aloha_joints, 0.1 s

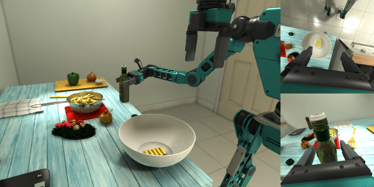R joints 11 33 61 57 -97 74 -85, 428 -648 123, 97 13 -21, 13 -99 0, 82. L joints 104 1 -82 81 -77 100 -98, 403 -74 340, 0 0 -100, 0 100 0, 94. Torso joints 212. Camera 772 294 418, -42 -84 -34, -90 44 2
[1.812, 0.013, -1.437, 1.413, -1.351, 1.740, -1.706, 1.00, 0.192, 0.576, 1.062, 0.994, -1.700, 1.290, -1.488, 0.87, 0.212]

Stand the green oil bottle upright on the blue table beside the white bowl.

[1.811, 0.013, -1.437, 1.414, -1.351, 1.740, -1.706, 1.00, 0.200, 0.583, 1.058, 0.913, -1.683, 1.279, -1.562, 0.87, 0.212]
